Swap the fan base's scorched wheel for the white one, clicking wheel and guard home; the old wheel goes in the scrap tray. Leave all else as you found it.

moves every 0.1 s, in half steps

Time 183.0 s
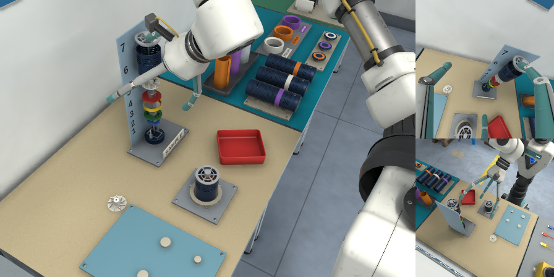C546 R477619403450573546571503571175t500404700i583548700m417548700e568569439

R501498496
R506502493498500498500t500506500i495497500m505497500
R515508489495500495500t500512500i490494500m510494500
R526516485492500490500t500512500i490494500m510494500
R535522481489500487500t500511500i491495500m509495500
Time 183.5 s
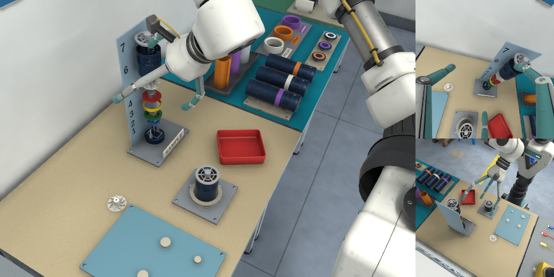C546 R479620402452575545571503571157t500415700i574542700m426542700e568569439

R540524478487500485500t500511500i490495500m510495500
R540526476485500484500t500511500i490495500m510495500
R540528476483500484500t500511500i491495500m509495500
R540530478484500482500t500511500i491494500m509494500
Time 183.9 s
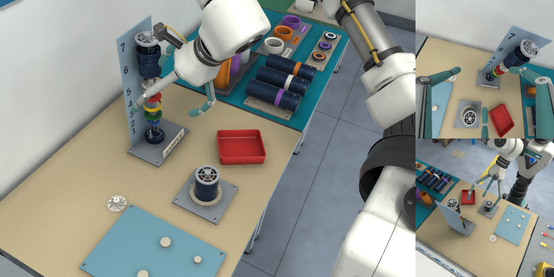C546 R486625398458582539571503570130t500429700i562536700m438536700e569572440

R540530478484500482500t500511500i491494500m509494500
R540530478484500482500t500511500i490494500m509494500
R540530478482502482500t500511500i490495500m510494500
R540532478482502480500t500511500i490494500m510495500
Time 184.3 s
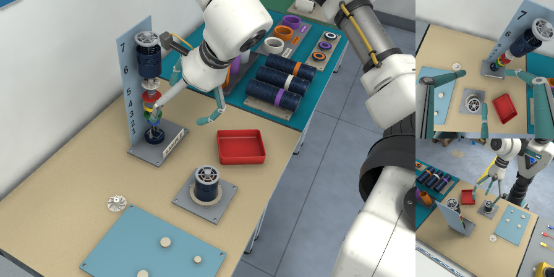C546 R492630395466589531571503570102t500444700i550529700m449529700e570575442

R537532480480500479500t500511500i490494500m510495500
R535534479480500479500t500512500i490494500m510494500
R535536481481500477500t500512500i490494500m510494500
R535536481479500477500t500512500i490494500m510494500
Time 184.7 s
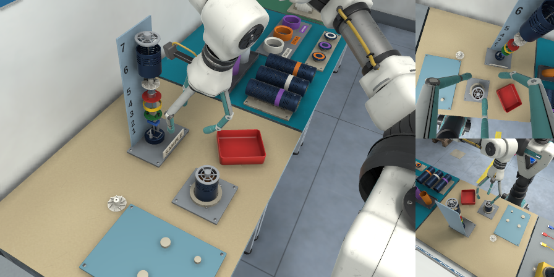C546 R499636392476595522572502570072t500459700i538522700m462522700e570579444

R535538481481500477500t500512500i489494500m511494500
R535538481484500482500t500513500i489494500m511494500
R533540481487500485500t500513500i489494500m511494500e511530513
R533542481489500487500t500506500i489494500m511494500e512528511
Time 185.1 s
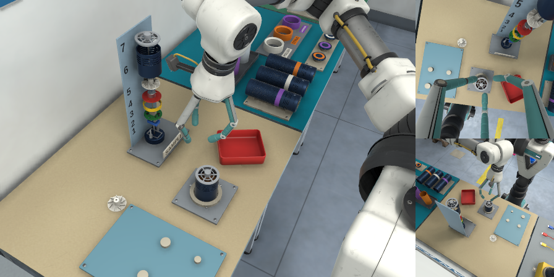C546 R505643389487598512572501570041t500475700i524514700m475514700e571584446

R531546482490500490500t500505500i495497500m505497500e514528511
R529548482490500490500t500502500
R524548485488500489500t500509498i492495497m508495497
R522550486489502487500t500501499i498499499m501499499
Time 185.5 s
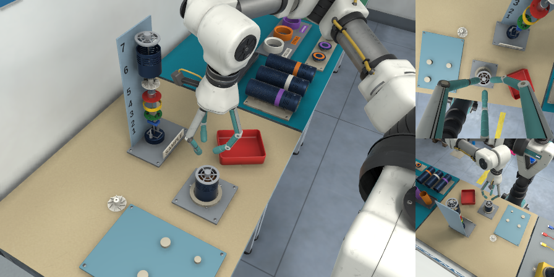C546 R509650386492599507572501570026t500481699i517510699m482510699e572588447

R516550491489502487500t500499500i499500500m501499500
R510546494490500490500
R505534495492500492500
R503520497
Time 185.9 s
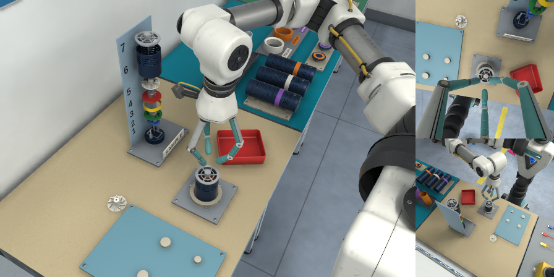C546 R512658385499600501572500569025t500481699i516510699m483510699e572594448

hold
hold
hold
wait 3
R499496494
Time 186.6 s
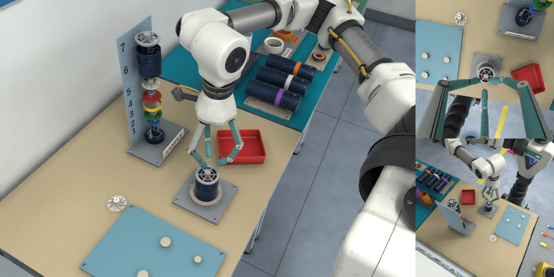C546 R512659385500600500572500569025t500481699i516510699m483509699e573595449

hold
hold
hold
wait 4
R500508500t500502500i498498500m502499500
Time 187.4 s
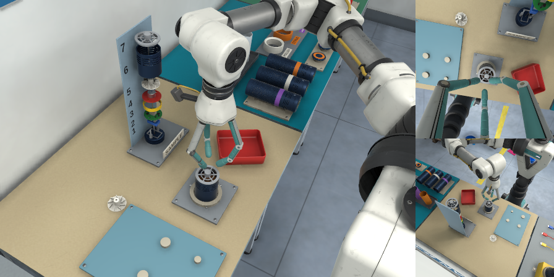C546 R512659384500600500572500569025t500481699i516510699m483509699e572595448

R500522502t500507498i491495497m509495497
R496542507500500498500t500502499i498498499m503499499
R494554509t500499501i502501501m499501501
R494554507
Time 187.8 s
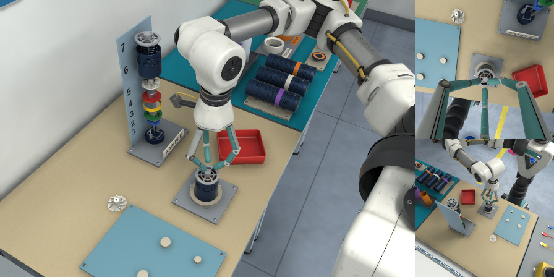C546 R511665386501600500572500569020t500483699i514508699m486508699e572598449

R497546503
R500536500
R500526500m499500500
R500516498
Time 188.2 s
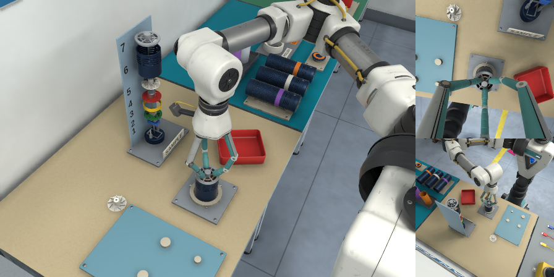C546 R511671386501600500572500569022t500482700i515509700m485509700e572601449

hold
hold
Rt500504500i497499500m503499500
Rt500506500i495497500m505497500
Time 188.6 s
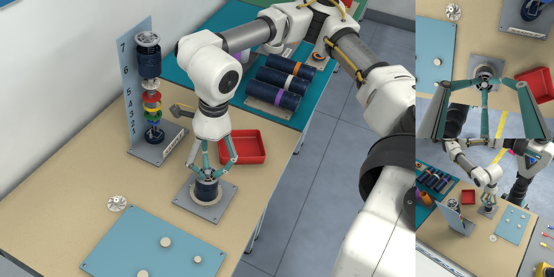C546 R511672386501600500572500569019t500484700i514508700m486508700e573602449

Rt500506500
Rt500505500i496497500m505497500
Rt500505498i495497498m505498498
Rt500512495i486492494m514493494
Rt500519492i479487490m522488490
Rt500519492i479486489m523488489
Rt500519492i479485489m524488489
hold
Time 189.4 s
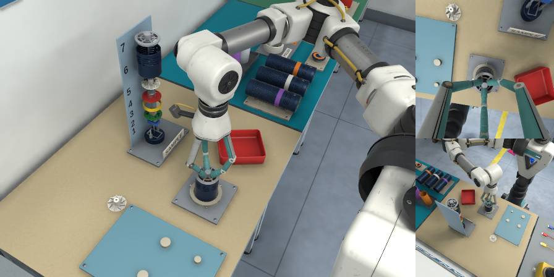C546 R511672386500600500572500569010t500489699i508507699m489505699e573602449

Ri480485490
Rm525489489
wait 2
R501492496
R501488496
R501484496
R500484498t500515495i483486492m520491491
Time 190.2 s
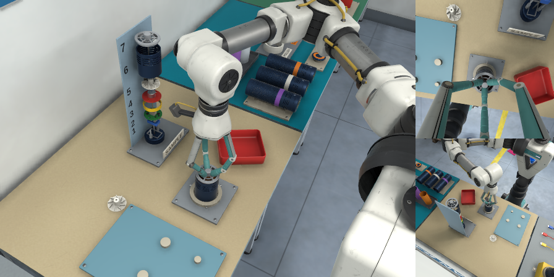C546 R511671386500600500572500569010t500489698i509507699m490506699e572601449

R500490498t500512496i487488493m517492493
Ri486488493
Rm516492493
Ri483489493m514490494
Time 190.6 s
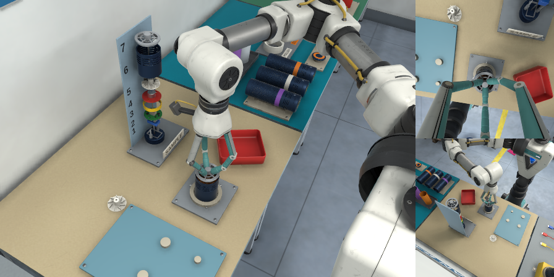C546 R511670386500600500572500569010t500489699i511505699m491507699e573601449

hold
hold
R495486493t500511497i485492494m512491495e498488498
R485474484t500509497i487493494m510492495
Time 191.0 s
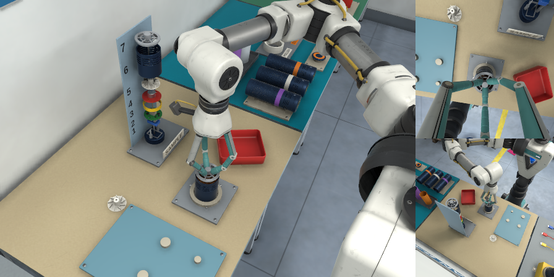C546 R511670386500600500572500569010t500489699i511505699m491506699e572601449

R458468466i488493495m509492496
R432474446t500508497m509493496
R408482428t500508498i489494496
R394492417m508494497
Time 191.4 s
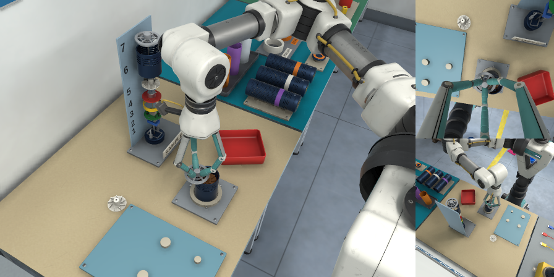C546 R503666380501600500572500569011t500488699i510506699m490506699e562598445

R389504410t500508498
R387518409i490494497
R393540412
R401560420i491494497e409526428
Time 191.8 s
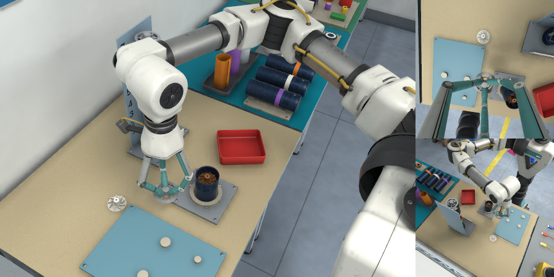C546 R485668367501600500572499569011t500488699i510506699m490506699e543598433

R420584435t500509497i489493495m509493496
R441598452t500508497i490494495m509494496
R463596471t500509497i489493495m510493496
R483582484t500508497i491494496m509494496
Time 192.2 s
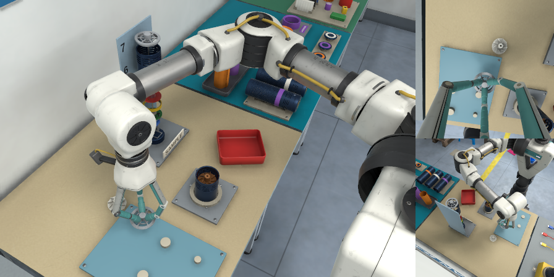C546 R474681358501600500572499569011t500488699i510506699m489505699e533605424

R494560492t500507498i492494497m508494497
R499540496t500505499i494496498m506496498
R500522498t500502499i498499499m502499499
Rt500500499i500501500m499500500
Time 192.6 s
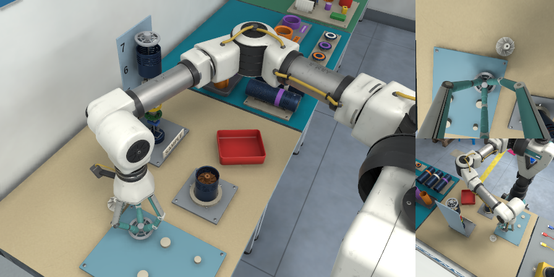C546 R473689358501600500572499569011t500487700i510506699m489505699e532609424

Rt500499500i501501500m499501500
R500500498t500498500i501501500m499501500
Rt500497500i502501500m498501500
Rt500497500i503501500m497501500
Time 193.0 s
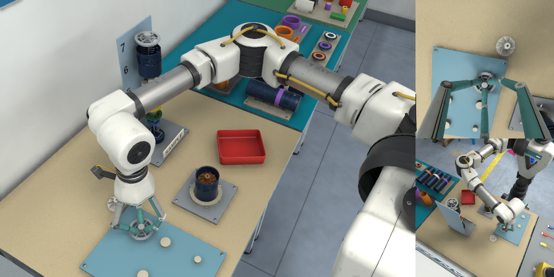C546 R474690358501600500572500569016t500485699i512508699m487507699e532609424

Rt500497500m498501500
Rm498501500
Ri501500500m499501500
Ri501500500
Rm500501500
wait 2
R500484498
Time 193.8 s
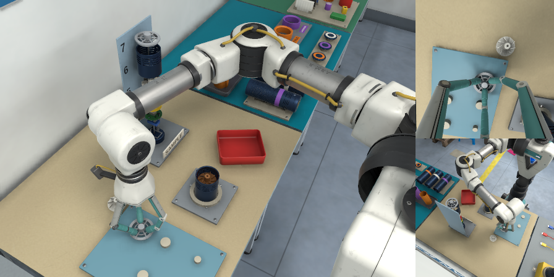C546 R473690358501600500572500569022t500482699i515509699m485509699e532609424

R500466498
R506438501
R513414505
R529398519
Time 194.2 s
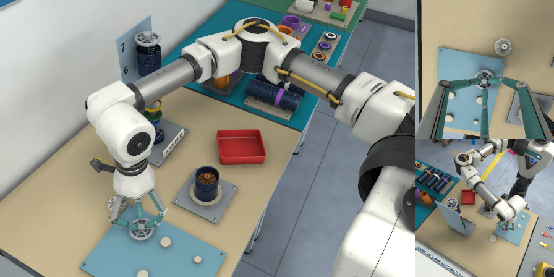C546 R474685358500600500572500569022t500482699i515509699m485509699e533606424

R546394533t500502500i498499500m502499500
R569406548t500503499i496498499m505497499
R585422560t500501500i499499500m502499500
R597444571t500503499i497498499m504498499
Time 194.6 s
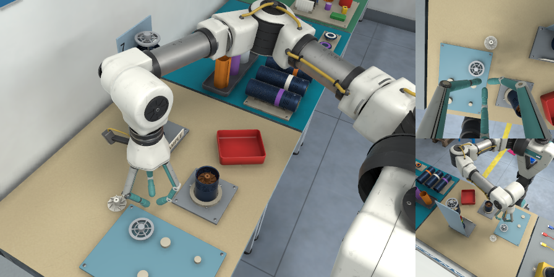C546 R483668365500600500572500569016t500485699i512507699m488507699e541598432

R604462577t500506498i493496497m507496497
R609480580t500500501i499500500m501500500e615494571
R610494578i503502502m496502502e622502568
R601510572m494503502e618510559
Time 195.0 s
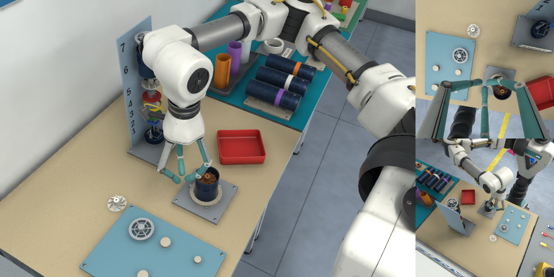C546 R499664377500600500572500569013t500486699i511506698m490506699e558597443

R589522561t500499500
R562530543
R537532525
R516524510
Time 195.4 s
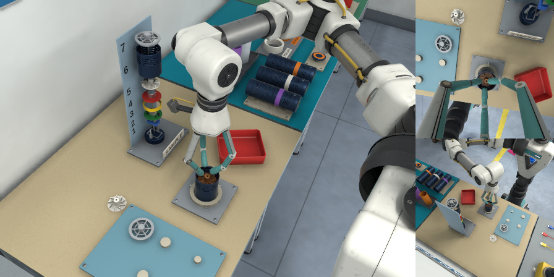C546 R510668386500600500572500569018t500485699i513508700m486507699e572599449

R506514501
hold
hold
hold
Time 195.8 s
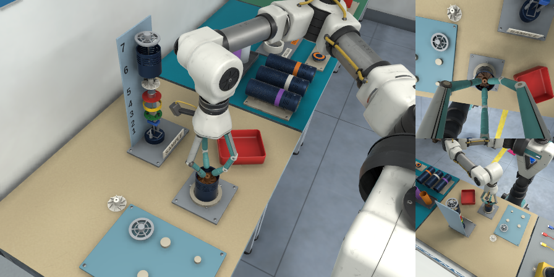C546 R511670386500600500572500569018t500485699i513508700m486507699e572600449

R500506498500510500500
R498516498500520500500
R498522498500526500500
R500526498500526500500
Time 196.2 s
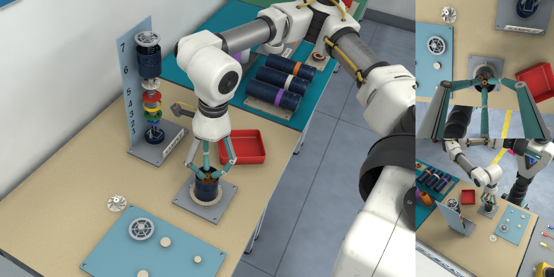C546 R511672386501600500578500562018t500485699i513508700m486507699e572601449

R500524498
R500522498502510500500t500502500i497498500m502499500
R500518498t500505500i495497500m504498500
R500514498
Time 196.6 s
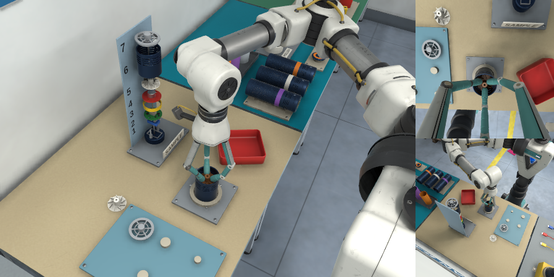C546 R511675386500600500582500557013t500487699i510506700m488507699e572603449

R500512498t500504500m504498500
R500514500500500500500t500503499i495497498m504497499
Rt500509496i487492494m511493495
Rt500515494i480488490m519488492
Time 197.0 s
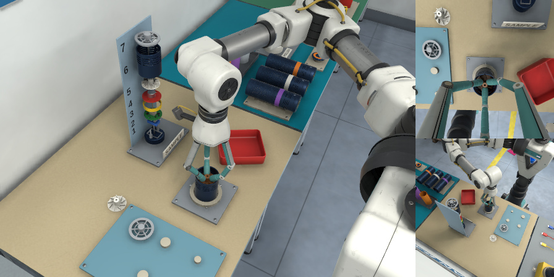C546 R511676386500600500582500557009t500489698i509506699m490506698e573603449

Rt500515495i478487490m519488492
R502508498t500513496
Ri480487491
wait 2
R500502498
R500498498
R500492498
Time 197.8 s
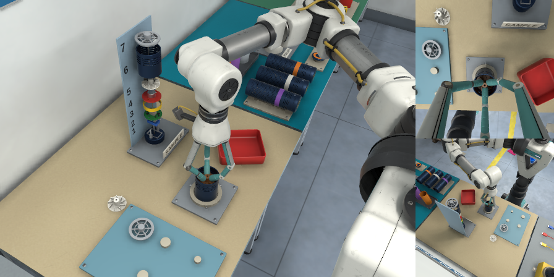C546 R511676386500600500582500557008t500490698i508505699m491506698e573604449

R500488498
R500488498
hold
hold
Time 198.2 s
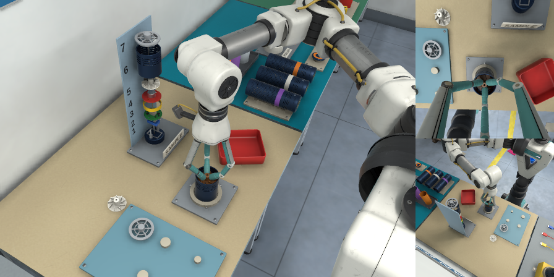C546 R511675387500600500582500557008t500489698i508505699m491506698e573603449

R501496496
hold
hold
hold
R500484498i482488491m517490493
